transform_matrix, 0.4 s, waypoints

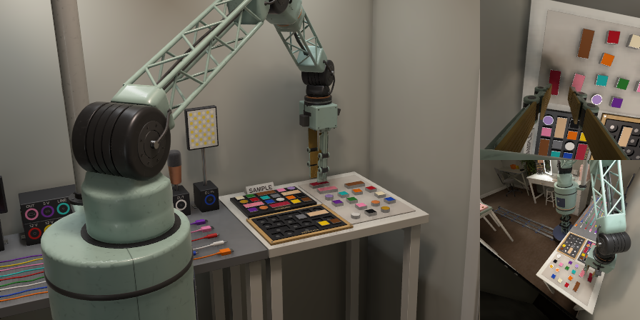R 785 623 60, -2 -2 -100, 2 -100 2, 40. Base. Camera -183 -1168 795, 34 88 -32, 93 -37 -4
matrix: 1.000 0.016 -0.015 0.785 0.016 -1.000 -0.017 0.623 -0.015 0.017 -1.000 0.060; gripper: 0.040
base: 0.000 0.000 0.000

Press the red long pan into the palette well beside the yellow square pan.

matrix: 1.000 0.015 0.002 0.799 0.015 -1.000 0.000 0.640 0.002 0.000 -1.000 0.053
